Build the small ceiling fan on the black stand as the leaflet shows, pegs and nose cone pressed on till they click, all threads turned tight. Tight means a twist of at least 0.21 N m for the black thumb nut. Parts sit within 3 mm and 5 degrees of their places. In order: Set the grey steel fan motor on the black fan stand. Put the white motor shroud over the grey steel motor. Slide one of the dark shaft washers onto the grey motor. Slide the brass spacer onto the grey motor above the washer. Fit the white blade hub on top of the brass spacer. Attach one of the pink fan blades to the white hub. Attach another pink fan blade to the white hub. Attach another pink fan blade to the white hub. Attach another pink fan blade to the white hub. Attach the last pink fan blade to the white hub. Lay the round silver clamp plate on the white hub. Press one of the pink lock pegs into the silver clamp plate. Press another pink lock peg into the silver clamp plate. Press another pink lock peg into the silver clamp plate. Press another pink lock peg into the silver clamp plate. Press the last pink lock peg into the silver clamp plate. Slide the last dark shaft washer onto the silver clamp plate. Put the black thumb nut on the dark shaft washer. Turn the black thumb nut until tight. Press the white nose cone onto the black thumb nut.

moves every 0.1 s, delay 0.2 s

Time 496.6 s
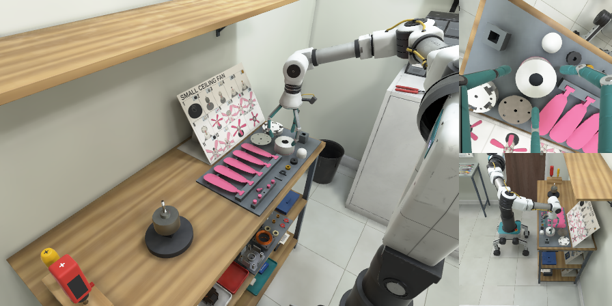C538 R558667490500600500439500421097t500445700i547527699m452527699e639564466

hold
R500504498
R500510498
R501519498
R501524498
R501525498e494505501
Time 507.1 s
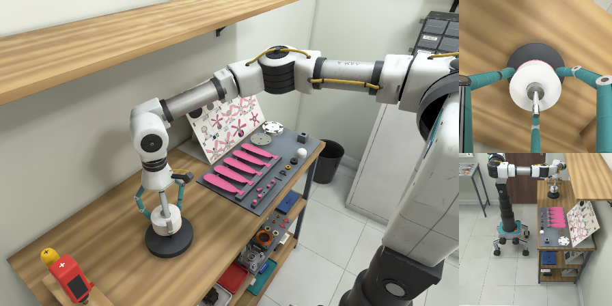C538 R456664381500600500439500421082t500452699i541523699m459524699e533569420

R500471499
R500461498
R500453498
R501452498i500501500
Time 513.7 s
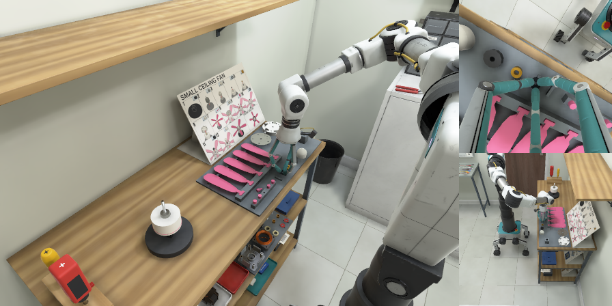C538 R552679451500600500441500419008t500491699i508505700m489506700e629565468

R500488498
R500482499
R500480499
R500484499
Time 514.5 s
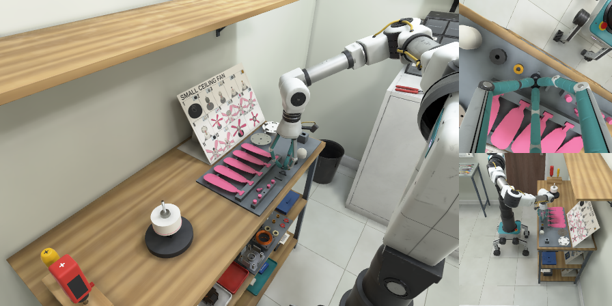C538 R552673451500600500441500419008t500491699i508505700m489506700e631564467

R499490497
R495482495
R480475485
R464474473e466491505
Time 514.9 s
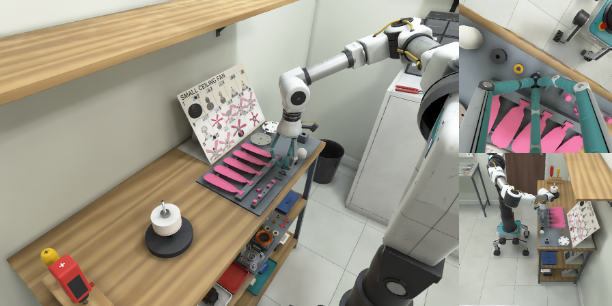C538 R551671451500600500441500419008t500491699i508505700m489506700e631563467

R448475462e444492505
R439476455e432490503
R435476452
R434477450
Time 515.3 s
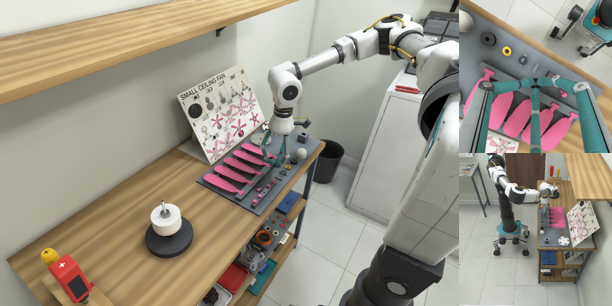C538 R538663441500600500441500419008t500491699i508505700m489506700e616560469

R433477450
R432476450
R433476450e427492479
R433476450e428491474
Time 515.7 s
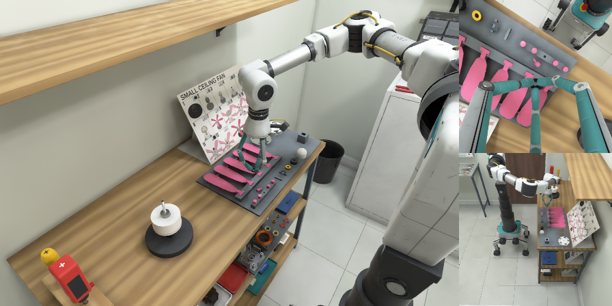C538 R519657428500600500441500419008t500491699i508505700m489506700e598559467

R433476450
R433477450
R432477450
R433477449
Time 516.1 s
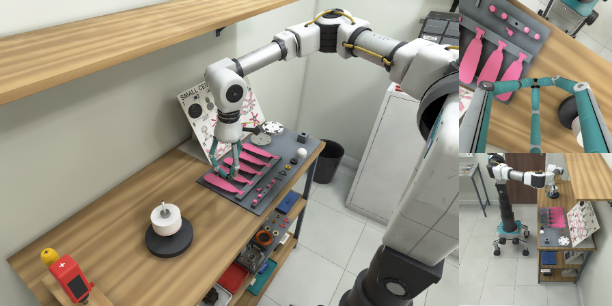C538 R496649410501600500441500419008t500491699i508505700m489506700e568555456

R433477450
R433477450
R435480451
R440486454
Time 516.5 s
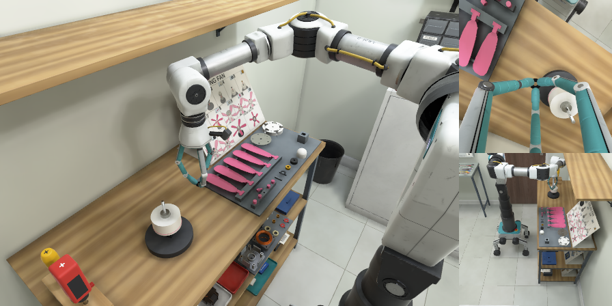C538 R474642394501600500441500419008t500491699i508505700m489506700e548554440

R454495463
R469502474
R484504486
hold
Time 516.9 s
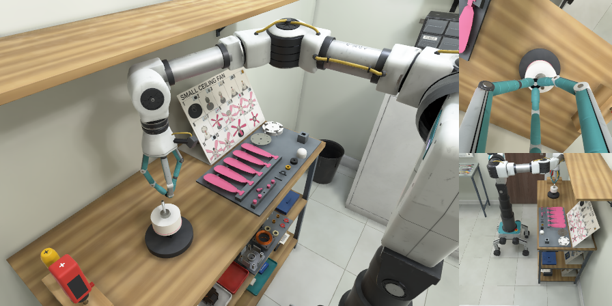C538 R459639382501600500441500419008t500491699i508505700m489506700e537555427

R498501498
R500500499500500501500
hold
hold
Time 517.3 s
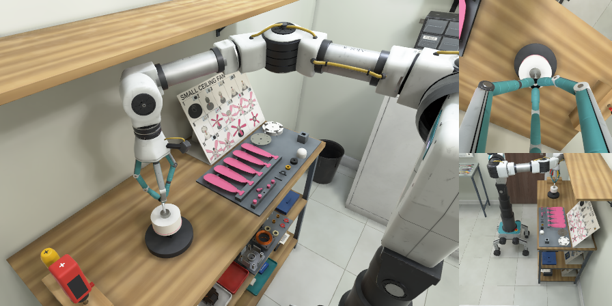C538 R456640380500600500441500419008t500491699i508505700m489506700e534556423

R500499498
R500500498501500502500
R501502497501500503500
R501503498501500503500
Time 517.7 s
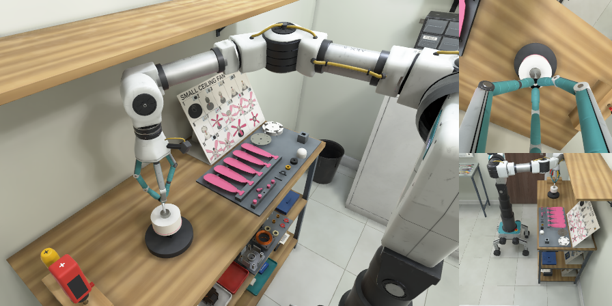C538 R456640380500600500441500419008t500491699i508505700m489506700e534556423

R501503499
R501503499500500501500
R501504499
R501504498
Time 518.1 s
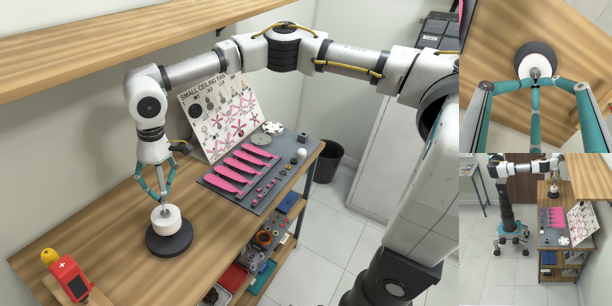C538 R456641380497600501441499419008t500491699i508505700m489506700e535556424

R500504498
R500505498
R500506499
R500507499
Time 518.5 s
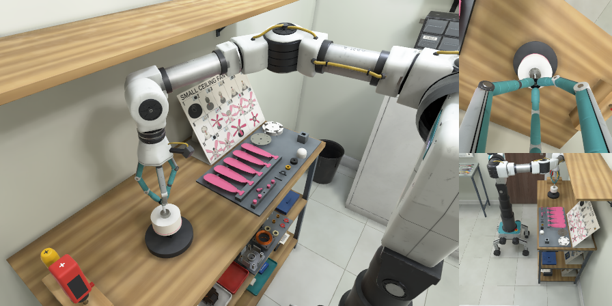C538 R456643380496600500441498419008t500491699i508505700m489506700e535557424

R500507499
R500506498
R499504499
hold
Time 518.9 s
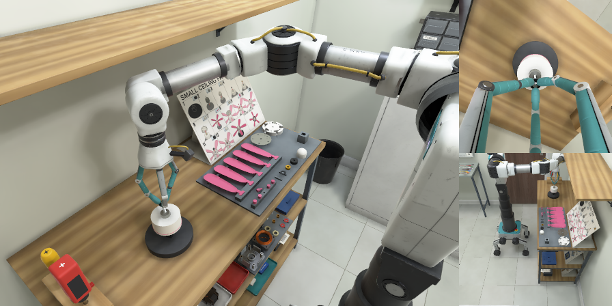C538 R456645380497600500441498419008t500491699i508505700m489506700e535558424

R499501499
R499501497
R500501497
R501501496
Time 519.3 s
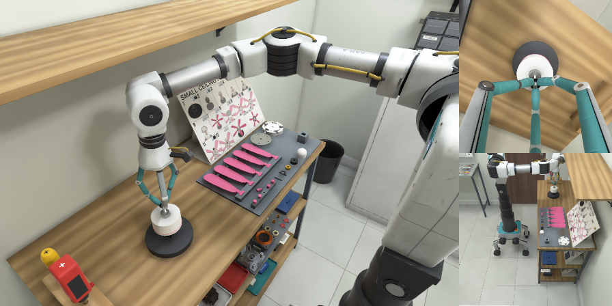C538 R456646380497600500441498419008t500490699i508505699m489506700e535559424

R502501497
R503501498
R503501499
R502499500
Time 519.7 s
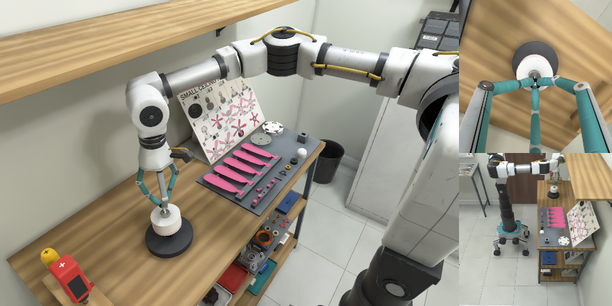C538 R456647380496600501441498419008t500490699i508505699m489506699e535559424

R501499501
R499499501
R498499500
R498499499
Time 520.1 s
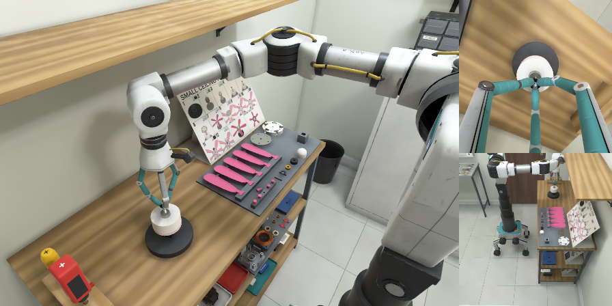C538 R456647380496600500441498419008t500491699i508505699m489506700e535559424

R499500498
R500501498
R501503498
R501505498
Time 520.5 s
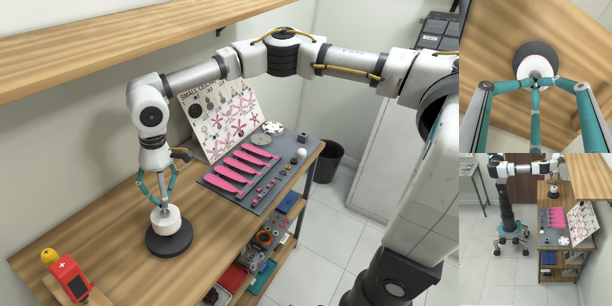C538 R456647380497600500441498419008t500491699i508505699m489506699e535559424

R501506498
R501507498
R500507498
R500507498
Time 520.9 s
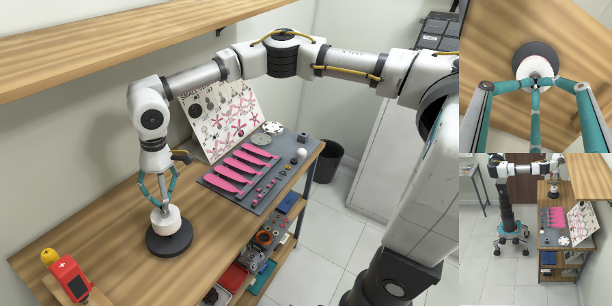C538 R456649380496600500441498419008t500491699i508505699m489506700e535560424

R500507498
R500507499
R500507499
R500507499
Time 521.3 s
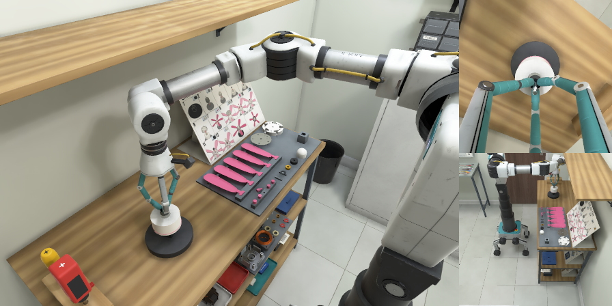C538 R456651380496600500441498419008t500490699i508505699m489506700e535562424

R501506498
hold
hold
hold
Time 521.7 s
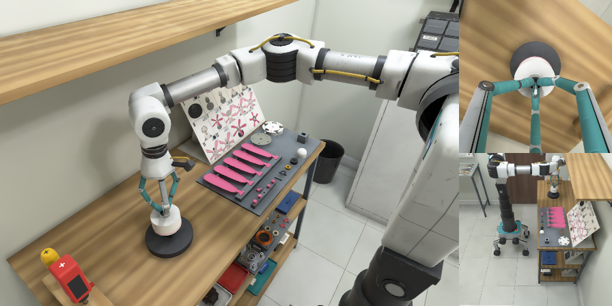C538 R456654380497600500441498419008t500491699i508505699m489506700e534563423

hold
hold
hold
R500500498
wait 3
R501499498500499500500t500506498i492495497m508496497
Rt500499499i499499499m503499499
Rt500492500i507503500m496503500
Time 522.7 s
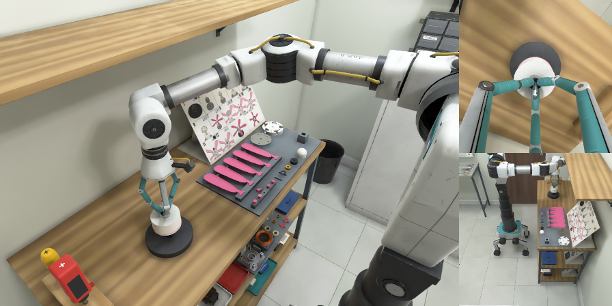C538 R456654380496600500441498419008t500490699i508505699m489506700e534563423

R501498498500501500500t500489500i511506500m493505500
R500490499t500490501m492504500
R501480500t500496500m496502500
R505467503500499500500
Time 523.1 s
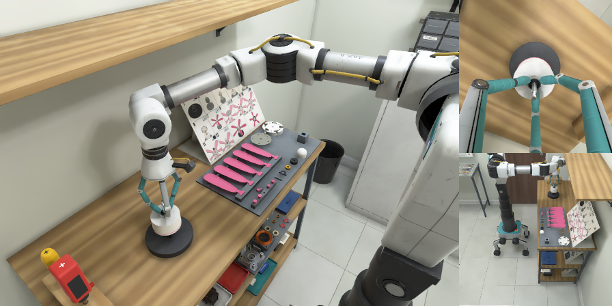C538 R456654380496600500441498419025t500481699i516509699m484510699e534563423

R512460508
R528468520500496500500
R543483532500494500500e535484543
R556500542500493499500
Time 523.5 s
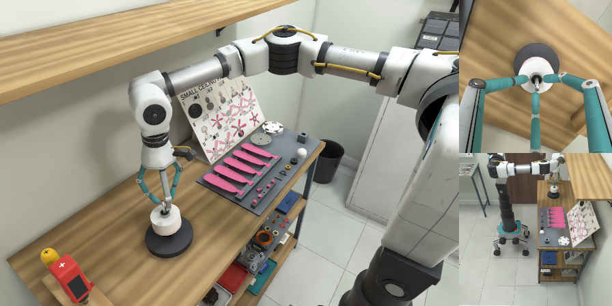C538 R458644382496600500442498419030t500479699i519511699m482511699e536559426

R562510546500492499500
R564515546500492498500
R565517546500491498500
R565518545500491498500
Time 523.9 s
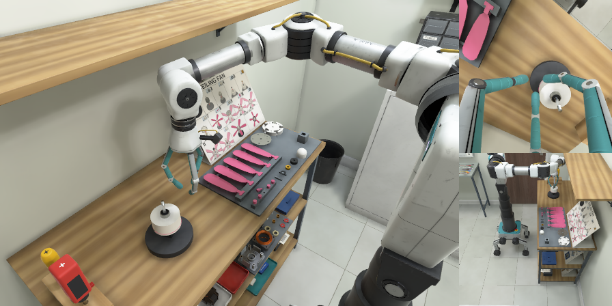C538 R474644395496600500448498414030t500479699i519511699m482511699e549554441

R565518545500491499500
R565518545501491499500
R565517545501491499500e567503530
R564517545501492498500
